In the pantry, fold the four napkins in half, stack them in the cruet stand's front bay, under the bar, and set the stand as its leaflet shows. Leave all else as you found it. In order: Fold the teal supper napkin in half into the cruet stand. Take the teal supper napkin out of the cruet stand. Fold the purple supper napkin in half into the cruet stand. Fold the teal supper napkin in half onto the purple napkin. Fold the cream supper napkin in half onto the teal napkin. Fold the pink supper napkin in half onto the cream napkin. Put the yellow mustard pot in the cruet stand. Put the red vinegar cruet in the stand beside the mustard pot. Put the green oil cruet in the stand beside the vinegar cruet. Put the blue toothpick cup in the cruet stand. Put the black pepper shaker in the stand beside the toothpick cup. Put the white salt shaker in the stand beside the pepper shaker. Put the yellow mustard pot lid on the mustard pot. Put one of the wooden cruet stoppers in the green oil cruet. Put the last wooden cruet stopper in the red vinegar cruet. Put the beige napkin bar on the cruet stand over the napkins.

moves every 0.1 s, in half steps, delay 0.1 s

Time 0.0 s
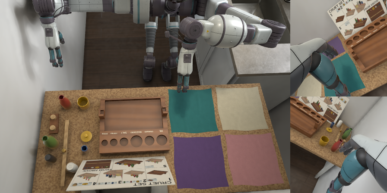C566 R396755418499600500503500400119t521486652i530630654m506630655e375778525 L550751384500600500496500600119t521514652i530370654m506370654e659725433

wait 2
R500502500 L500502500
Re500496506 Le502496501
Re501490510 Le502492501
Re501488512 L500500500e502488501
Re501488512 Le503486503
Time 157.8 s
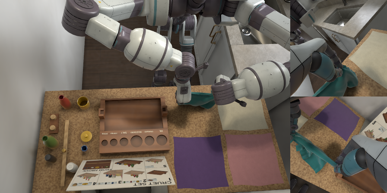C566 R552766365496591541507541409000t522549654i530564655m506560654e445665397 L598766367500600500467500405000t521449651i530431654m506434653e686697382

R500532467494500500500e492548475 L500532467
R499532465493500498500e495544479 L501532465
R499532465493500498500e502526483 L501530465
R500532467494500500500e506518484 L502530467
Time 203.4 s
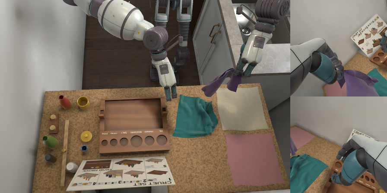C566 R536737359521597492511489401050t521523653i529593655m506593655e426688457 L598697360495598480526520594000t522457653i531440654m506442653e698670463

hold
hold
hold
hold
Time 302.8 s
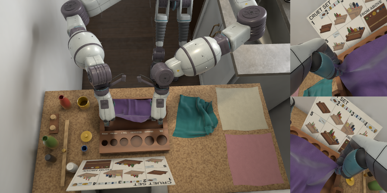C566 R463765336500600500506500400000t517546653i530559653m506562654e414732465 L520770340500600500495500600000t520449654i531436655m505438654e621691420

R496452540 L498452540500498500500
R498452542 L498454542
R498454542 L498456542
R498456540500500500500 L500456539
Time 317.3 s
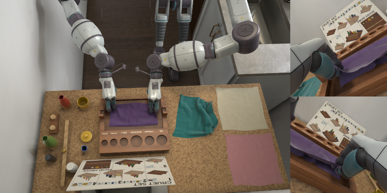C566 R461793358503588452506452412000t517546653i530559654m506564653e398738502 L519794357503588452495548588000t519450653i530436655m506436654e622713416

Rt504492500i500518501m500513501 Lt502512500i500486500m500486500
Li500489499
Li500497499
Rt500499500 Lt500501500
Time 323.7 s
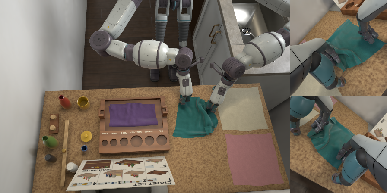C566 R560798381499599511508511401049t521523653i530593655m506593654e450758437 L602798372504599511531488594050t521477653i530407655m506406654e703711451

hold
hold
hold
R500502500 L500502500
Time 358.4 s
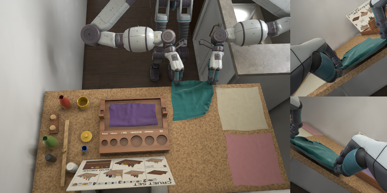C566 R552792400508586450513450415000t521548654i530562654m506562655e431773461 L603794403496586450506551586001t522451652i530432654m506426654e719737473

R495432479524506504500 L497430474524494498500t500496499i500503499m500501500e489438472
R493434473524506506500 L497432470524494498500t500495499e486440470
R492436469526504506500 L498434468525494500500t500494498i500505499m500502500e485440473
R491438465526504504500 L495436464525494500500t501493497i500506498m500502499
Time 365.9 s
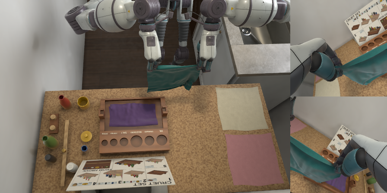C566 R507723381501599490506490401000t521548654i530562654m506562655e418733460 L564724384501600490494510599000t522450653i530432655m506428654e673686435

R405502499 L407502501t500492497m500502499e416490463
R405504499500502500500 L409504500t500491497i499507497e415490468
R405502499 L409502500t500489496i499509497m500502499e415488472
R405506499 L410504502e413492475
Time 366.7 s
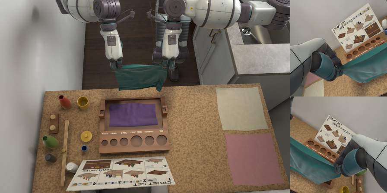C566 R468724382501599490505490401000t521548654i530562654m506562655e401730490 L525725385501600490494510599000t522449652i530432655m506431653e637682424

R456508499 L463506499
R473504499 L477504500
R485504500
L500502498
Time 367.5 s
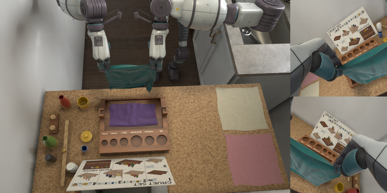C566 R459725382501599490505490401000t521548654i530562654m506562655e399729495 L517727385501599490494510599000t522449652i530432655m506431653e630683423

hold
hold
hold
hold
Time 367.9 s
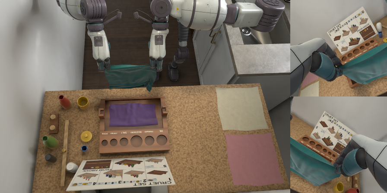C566 R459725382501599490505490401000t521548654i530562654m506562655e399729495 L517727385501599490494510599000t522449652i530432655m506431653e630683423

hold
hold
hold
hold
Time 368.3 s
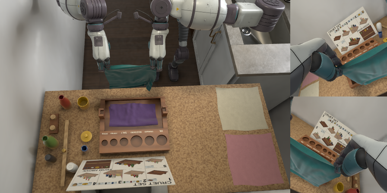C566 R459725382501599490505490401000t521548654i530562654m506562655e399729495 L517727385501599490494510599000t522449652i530432655m506431653e630683423

hold
hold
hold
R500506500 L505504503
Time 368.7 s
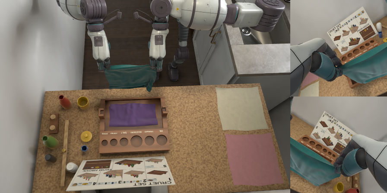C566 R459725382501599490505490401000t521548654i530562654m506562655e399729495 L517727385501599490494510599000t522449652i530432655m506431653e630683423

R499510504 L505510505
R501518510 L504518509
R500526515 L503526512
R500538515 L503536514e505512497
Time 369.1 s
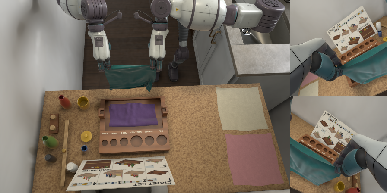C566 R460729384501599490505490401000t521548654i530562654m506562655e398728499 L517730387501599490494510599000t522449652i530432655m506431653e630684422

R501546514 L503546514500500502500e505514497
R502552508 L502552510
R500554502 L505554503
R500554494 L503552495
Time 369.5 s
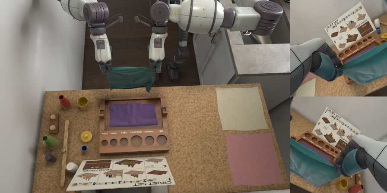C566 R460738386501599490505490401000t521548654i530562654m506562655e396727505 L517740390500599490494510599000t522449652i530432655m506431653e631689421

R501552487 L503550489
R502540475 L504542476
R502526460e510518466 L505532464e505516497
R506516451e515522453 L507520453
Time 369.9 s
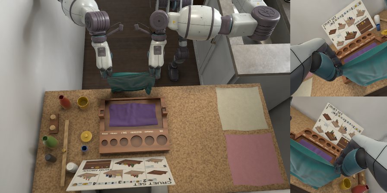C566 R460746381501599490506490401000t521548654i530562654m506562655e397730503 L517748385500600490494510599000t522449652i530432655m506431653e631694420

R505510447e516526450 L508510449
R506504449e518526450 L507504447
R504500450e520524449 L505502447
R502498450e520516449 L505500447
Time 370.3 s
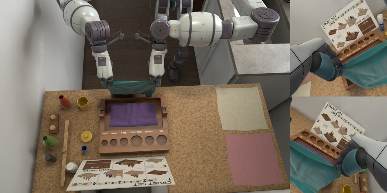C566 R461747370501600490506490401000t521548654i530562654m506562655e401735492 L517750375500600491494509599000t522449652i530432655m506431653e631695419

R504500450 L507500447
R504500450500500502500 L507500445500500500500
R503496448502500501500 L507496445
R503498448504500501500 L505500445504500501500e496502499
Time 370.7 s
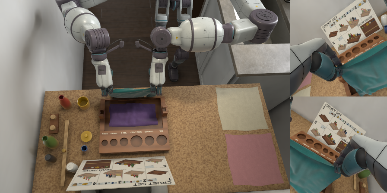C566 R461747360501600492506492401000t521548654i530562654m506562655e406738481 L518749364501600491494509599000t522449652i530432655m506431653e630697419

R503500448506500500500 L505500445507500502500
R504504450507500502500 L505502445507500502500
R504514451507500502500 L506510449506500500500
R503522454504500501500 L507520453506500500500
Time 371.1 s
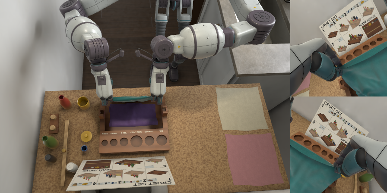C566 R462748349500600497506497400000t521548654i530562654m506562655e412740470 L519750353500600497494503600000t522449652i530432655m506431653e627699418

R502532460504500501500 L506530457504500501500
R501536465504500501500 L505538462502500501500e493522496
R502536467 L503538462502500501500e493518498
R503536464 L503538462
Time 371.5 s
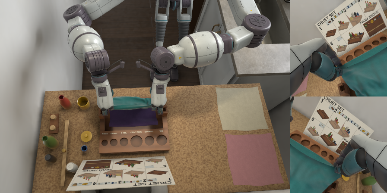C566 R462755341500600500506500400000t521548654i530562654m506562655e417743463 L519757345500600500494500600000t522449652i530432655m506431653e625703417

R503536464 L505538462
R503534462 L505534462
R501534463 L505536462
R503534462 L503536462
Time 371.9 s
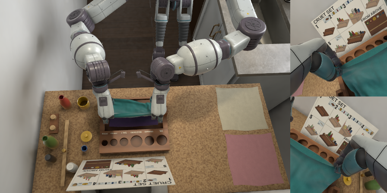C566 R463762333500600500506500400000t521548654i530562654m506562655e421746459 L520765337500600501494499600000t522449652i530432655m506431653e622709417

R503534464 L503534462
R502530468 L502530467
R502522475 L504526474
R502514483 L504516483t501492497i500508497m500499500e491504498
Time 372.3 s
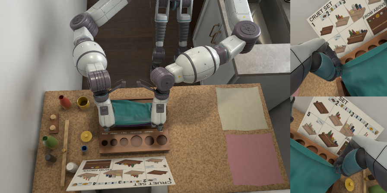C566 R463769327500600500506500400000t521548654i530562654m506562655e425748455 L520771330500600501494499600000t522449652i530432655m506431653e619713416

R501510489 L501510489t500493498i500507498
Lt500497499i500504498m500498501
hold
L500500500
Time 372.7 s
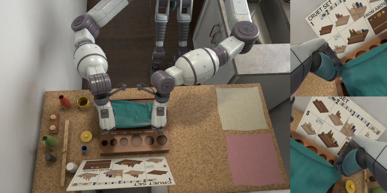C566 R463770325500600500506500400000t521548654i530562654m506562655e426749454 L520772329500600500494500600000t522449652i530431654m506430654e618713416

hold
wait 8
R500492494 L500498498
R501486487 L497496497500502498500
R502482483 L497496497
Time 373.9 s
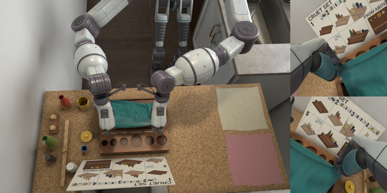C566 R463768324500600500506500400000t521548654i530562654m506562655e427748453 L520772329500600500494500600000t522449652i530431654m506430654e618713416

R502484483 L497498497
hold
L500498498
R500500500
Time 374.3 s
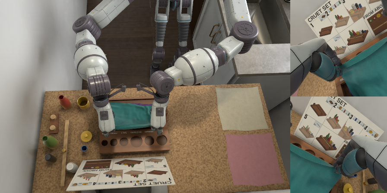C566 R463766322500600500506500400000t521548654i530562654m506562655e429747451 L520772328500600500495500600000t522449652i530431654m506429654e617713416

hold
hold
R502496493 L500502502
R505490486 L499504504
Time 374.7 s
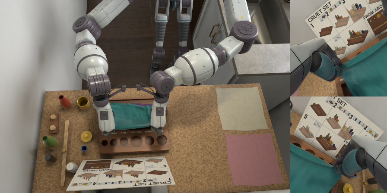C566 R463766322500600500506500400000t521548654i530562654m506562655e429747450 L520772328500600500495500600000t522449652i530431654m506429654e617713416

R508488483 L499506504
R507490486502502500500 L499506502
R504494491 L498504500499500502500
R501496496 L498502500
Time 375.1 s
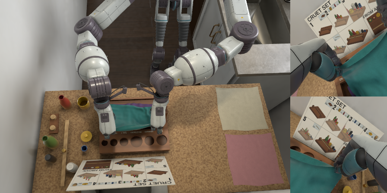C566 R465764319500600501505501400000t521548654i530562654m506562655e432746447 L520773329500600500495500600000t522449652i530431654m506429654e617714416

L500500502500500500500
hold
L500500500
hold
hold
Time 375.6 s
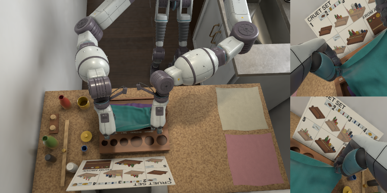C566 R465764319500600501505501400000t521548654i530562654m506562655e432746447 L520773329500600500495500600000t522449652i530431654m506429654e618714416

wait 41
R499504502498500500500 L500504498
R498510507e486500512 L498510499
R495516512498498499500 L497516497498500500500
R494520518496498499500 L495522497496498499500
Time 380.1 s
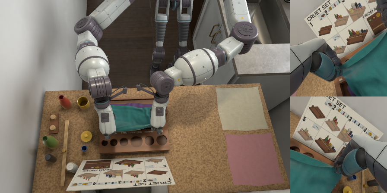C566 R464765319500600500505500400000t521548654i530562654m506562655e430746449 L519774329500600500495500600000t522449652i530431654m506429654e617715416

R494526526494500500500 L496528499493498498500
R493530537492500500500 L495532505491500498500e504508501
R492526543491500498500 L497524521487500499500e516500500
R493520547489500499500 L499514535487500499500
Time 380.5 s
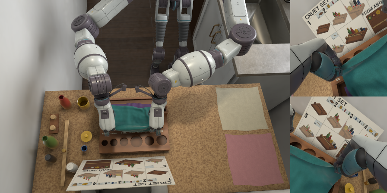C566 R463771325500600494506494400000t521548654i530562654m506562655e423750458 L519780329501600494494506600000t522449652i530431654m506429654e618717416

R496518550489500499500 L498510542485500500500
R496516550489500499500 L500510539485500500500t500496499
R498520548487500497500 L499510535485500500500t500497499
R497524546485500498500 L496512534485500500500t501496499i500505499e513496501
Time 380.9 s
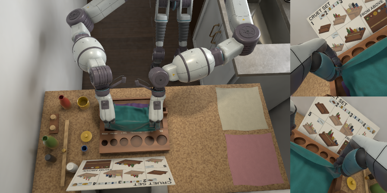C566 R463774335500599486506486401000t521548654i530561654m506561655e414752471 L518782337501599483494517598000t521449652i530431654m506429654e623717416

R495526547485500498500 L498514532485500498500
R495526547485500498500 L498514532485500498500t501497499
R497530546483500498500 L499516529487500497500i499504499
R498530542483500496500 L499516527485500498500
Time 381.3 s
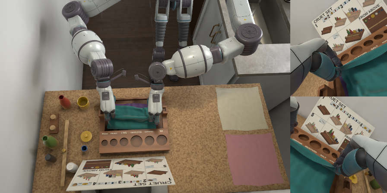C566 R462779344501597474506474404000t521548654i530561654m506561655e407752485 L518785343502596472494528596000t521450652i530432655m506429654e625717416

R496532540483500496500 L499518527485500500500
R496534540481500499500e472484561 L499520527485500500500t501495499i500504498e498508500
R496534542481500499500 L499520527485498498500t501496499e494506500
R496532540483500498500 L497520530485500498500e494508500
